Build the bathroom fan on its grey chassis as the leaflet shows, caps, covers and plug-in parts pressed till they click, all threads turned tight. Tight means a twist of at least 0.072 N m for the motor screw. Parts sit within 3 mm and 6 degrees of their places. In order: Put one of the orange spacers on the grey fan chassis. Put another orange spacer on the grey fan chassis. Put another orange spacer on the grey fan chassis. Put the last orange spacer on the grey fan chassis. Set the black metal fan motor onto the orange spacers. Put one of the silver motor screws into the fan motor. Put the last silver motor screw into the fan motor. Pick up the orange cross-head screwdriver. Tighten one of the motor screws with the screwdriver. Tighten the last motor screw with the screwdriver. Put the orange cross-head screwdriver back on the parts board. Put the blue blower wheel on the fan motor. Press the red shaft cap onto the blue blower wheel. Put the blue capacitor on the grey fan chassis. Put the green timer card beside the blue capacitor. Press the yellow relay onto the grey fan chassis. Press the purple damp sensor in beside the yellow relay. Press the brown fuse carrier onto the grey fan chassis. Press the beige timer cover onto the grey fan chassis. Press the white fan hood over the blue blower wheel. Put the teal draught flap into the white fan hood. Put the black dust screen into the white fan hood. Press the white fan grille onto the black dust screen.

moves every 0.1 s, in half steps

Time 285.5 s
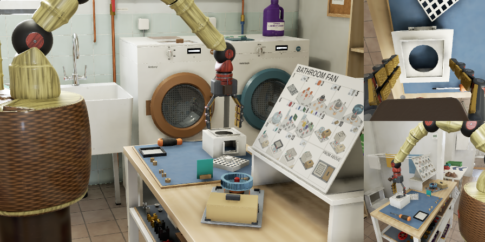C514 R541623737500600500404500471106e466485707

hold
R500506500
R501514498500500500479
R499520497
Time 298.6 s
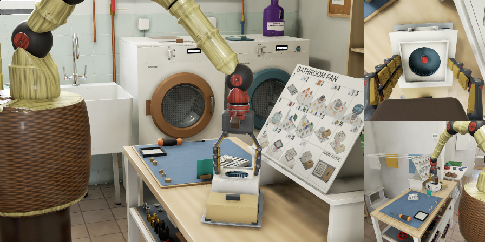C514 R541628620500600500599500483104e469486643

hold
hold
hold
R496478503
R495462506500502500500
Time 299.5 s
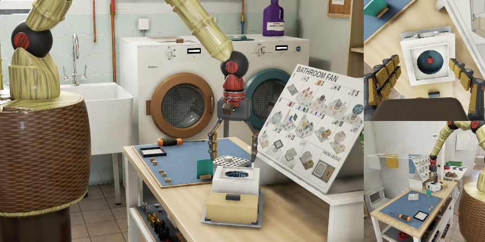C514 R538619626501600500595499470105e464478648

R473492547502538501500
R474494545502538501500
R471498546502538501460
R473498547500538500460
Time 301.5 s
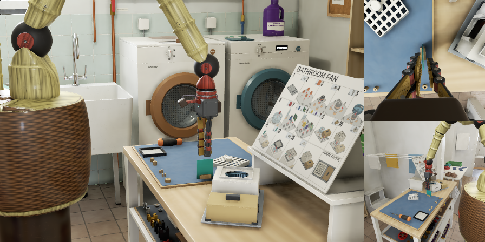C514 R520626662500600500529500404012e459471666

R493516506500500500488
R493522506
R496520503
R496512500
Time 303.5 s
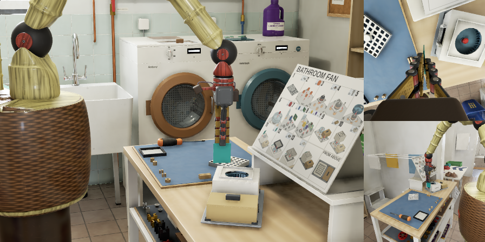C514 R534612648500600501502501400002e460470659

R552484447498532499500
R545496453498528499500
R528512469498516499500
R513518486
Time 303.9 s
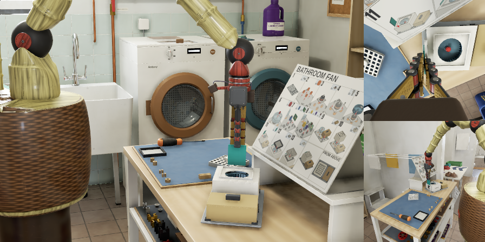C514 R544612638499600500483500401002e465475654

R501514498
hold
hold
hold
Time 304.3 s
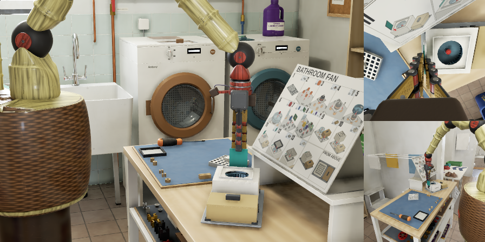C514 R544614638500600500483500401002e466477654

hold
R497498496
R497500496
R497500496
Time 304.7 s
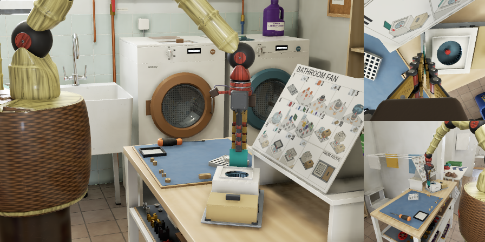C514 R544615637500600500483500401002e466477654

R496500498
R497500496
R497500496
R496500498
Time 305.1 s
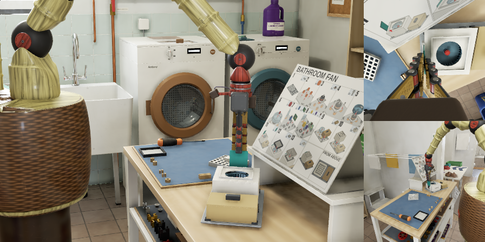C514 R545616637500600500483500401002e466478653

R496502500
R496506500
R497508501
R497510501
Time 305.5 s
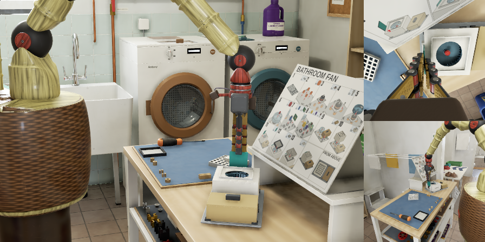C514 R544616637499600500483500401002e467479653

R497496501
hold
hold
hold
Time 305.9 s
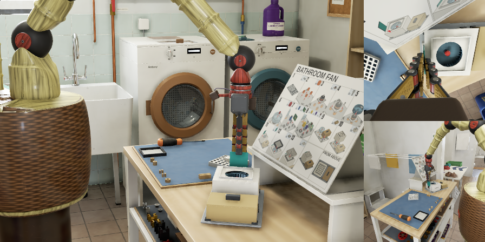C514 R545617637500600500483500401002e467478653

R496494500
hold
hold
R496498500
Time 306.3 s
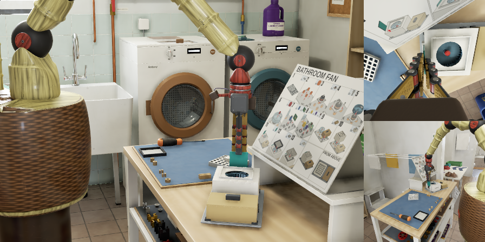C514 R544616637500600500483500401002e466478653

hold
hold
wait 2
R497496501
hold
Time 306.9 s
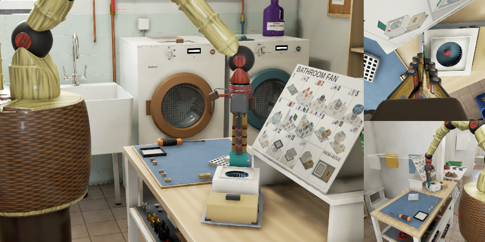C514 R544617637500600500483500401002e466478653

R497498501
R498502499
R498506499
R497508501
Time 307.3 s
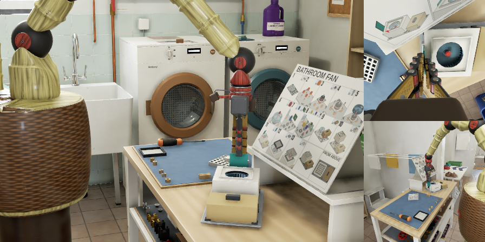C514 R545618637500600500483500401002e467479653

R497506501
R497506501
R497506501
R498506499
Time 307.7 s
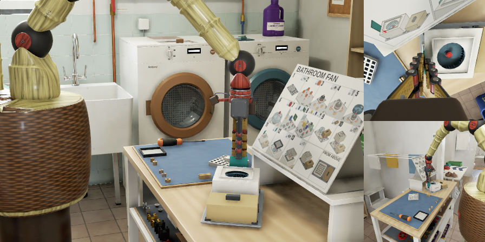C514 R545620637500600500483500401002e468481653

R498506499
R496506500
R496506500
R496506500
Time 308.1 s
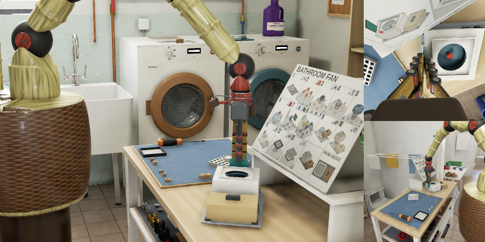C514 R545622637500600500483500401002e468482653

R497506501
R497508501
R497508501
R496506500
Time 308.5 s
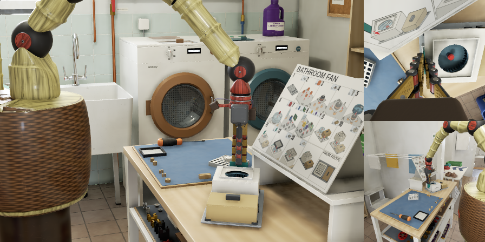C514 R545625637500600500483500401002e469484653

R496504500
R496506500
R497506501
hold
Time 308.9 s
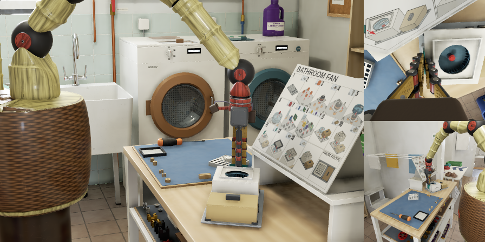C514 R545627637500600500483500401002e470485653

hold
hold
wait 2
R496496500501500498510
R496494500501500498507
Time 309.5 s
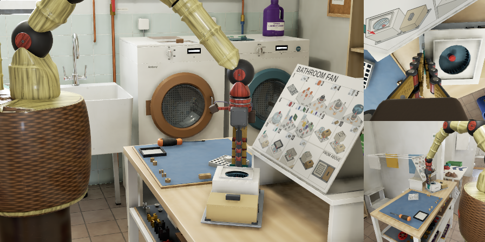C514 R545627637500600500483500401002e470485653

hold
hold
hold
hold
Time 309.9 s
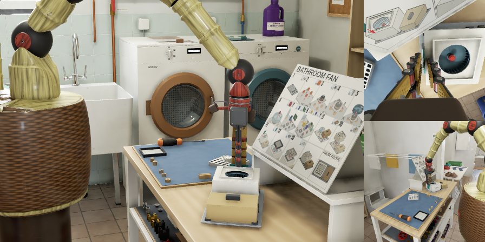C514 R544627637500600500483500401013e470484652

hold
hold
R497480501
R493464506
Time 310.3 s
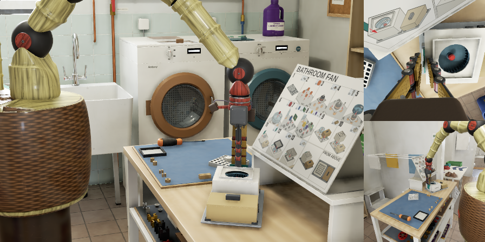C514 R545625637500600500483500401013e469484653

R482454520500498500500
R466460539500496500540
R452474559500492500540
R441488574499490502540
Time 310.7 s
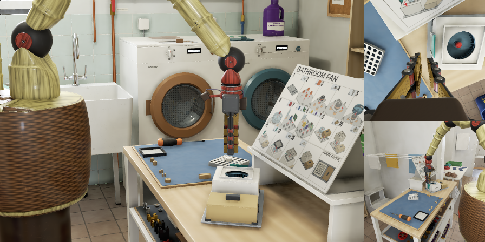C514 R537618646501600500487500401013e464475657

R433502581499488502540
R431508585502488501540
R431514585502488501540
R432516583502488501540
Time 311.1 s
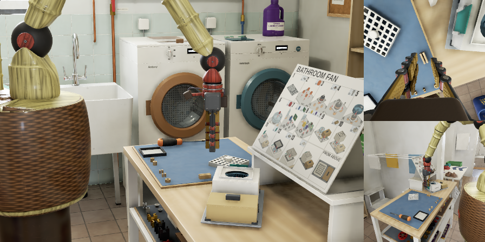C514 R524621664500600500496500400033e459470666

R432516583500488500540
R432516583500488500540
R429516584502488501540
R429516584502488501540
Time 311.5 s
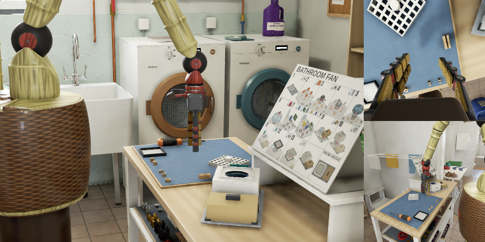C514 R510625681500600499504499400069e454467676

R431516585502488501535
R431516585502488501500
R432516583502488501500
R432516583502488501500
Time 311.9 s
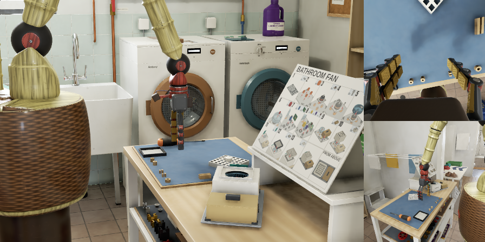C514 R496629699500600499513499401100e450466687

R431516585502488501500
R431516585502488501500
R432516583502488501500
R432520583502488501500
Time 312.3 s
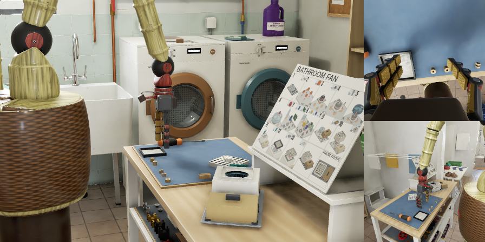C514 R482633717500600499522499402099e445467699

R438522579502488501500
R442526570502490501500
R458526551
R476524528504496502500
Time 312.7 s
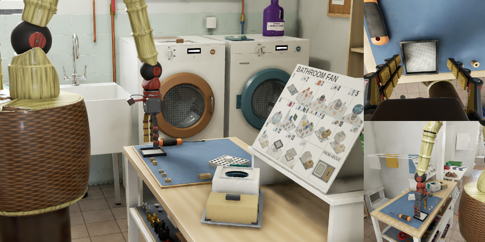C514 R472639730500600499527499404099e442471711

R490514511
hold
hold
hold
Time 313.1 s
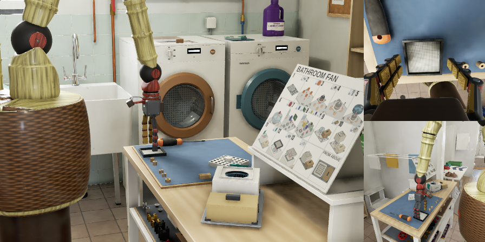C514 R471641731500600500528500404099e442473712

hold
hold
R501498498
R502498496
hold
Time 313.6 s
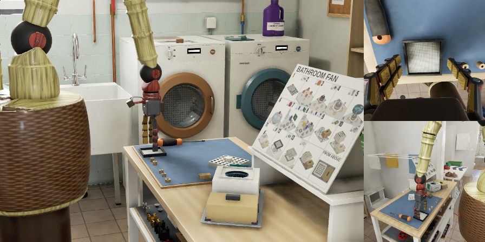C514 R472641731500600500528500404099e442473712

hold
hold
R502504501
R503514504501500498479
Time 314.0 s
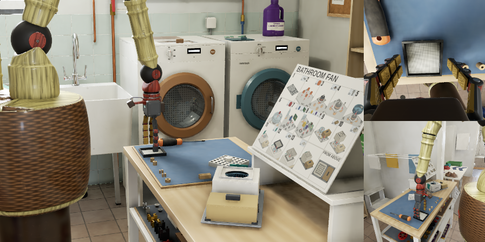C514 R472641731500600500528500404099e443473712

R503518504
R500518500
R501508498500500500500
R497502496
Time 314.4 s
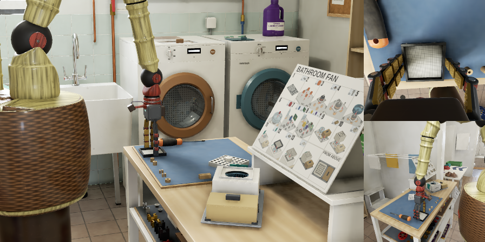C514 R473645731500600500528500404090e444476713

hold
hold
hold
hold
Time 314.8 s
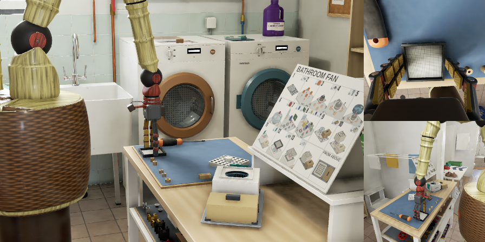C514 R472645731500600500528500404089e444476713

R502480496
R505464489
R519448469500502500500
R530444446500506500500
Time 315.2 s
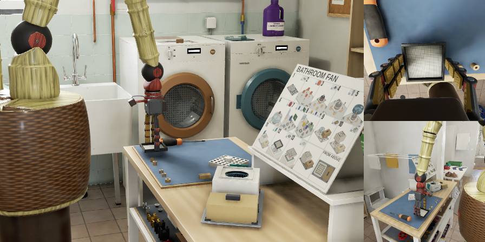C514 R475638727500600500527500404089e443472710

R547448425500510500500
R554460413497510501500
R557472408497510501500
R560476407498512499500
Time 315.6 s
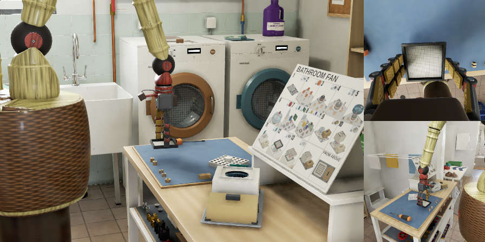C514 R486630710500600501520501402089e445466697

R558478406498512499500
R556478405498512499500
R556480405498512499500
R558478406498512499500
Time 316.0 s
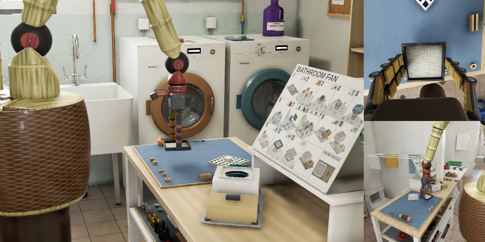C514 R498626690500600502511502401089e449465683

R558480406496510498500
R558480406496510498500
R557480408498512499500
R557478408498512499500
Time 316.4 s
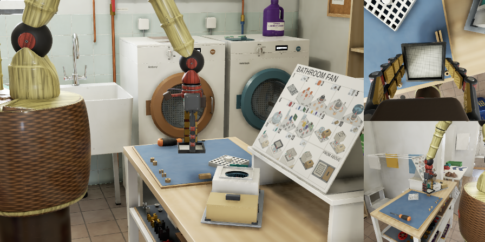C514 R510623671500600501504501400089e452465672

R558480406498512499500
R558478406498512499500
R555480407498512499500
R556478409498510499500
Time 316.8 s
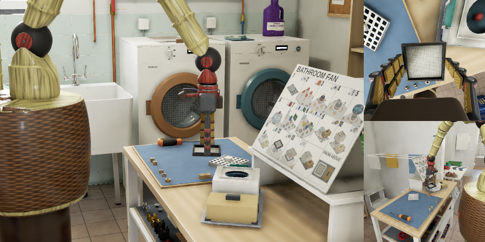C514 R522619651500600501495501400089e456468661

R556480409498510499500
R557478408496512498500
R555484407498512499500
R554490410498510499500
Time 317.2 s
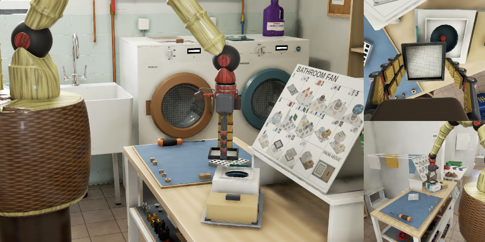C514 R534616632499600501487501401089e461473651

R547504420498508499500
R538516434498508499500
R523528460
R509530482
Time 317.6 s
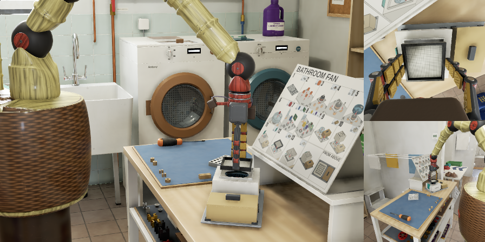C514 R542621620499600501483501401089e466481644

R499518497497500496500
hold
hold
hold
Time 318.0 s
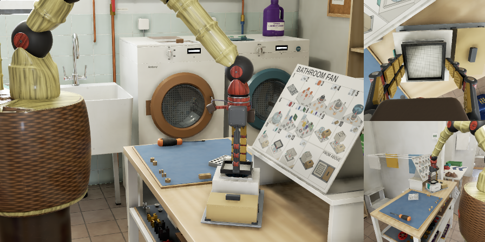C514 R542622620500600500483500401089e467483644

hold
hold
R497496501
R496496503
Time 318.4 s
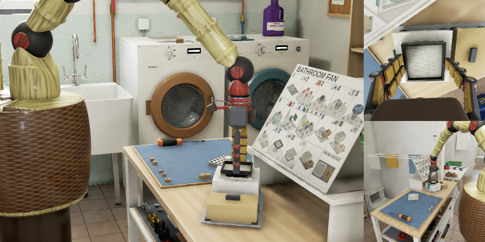C514 R542622620500600500483500401089e467483644

hold
hold
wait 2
R497498501
R497500501
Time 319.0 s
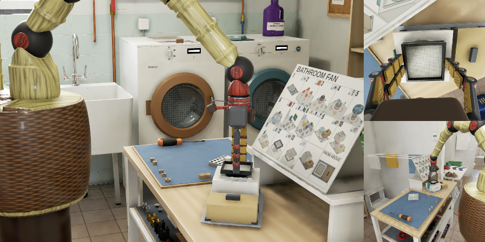C514 R542623620500600500483500401089e467483644

R497500501
R497500501
R497500501
R496502500
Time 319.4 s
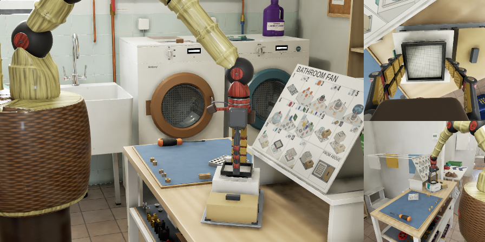C514 R542624620500600500483500401089e467484644

R496502500
R497502501
R497502501
R497502501
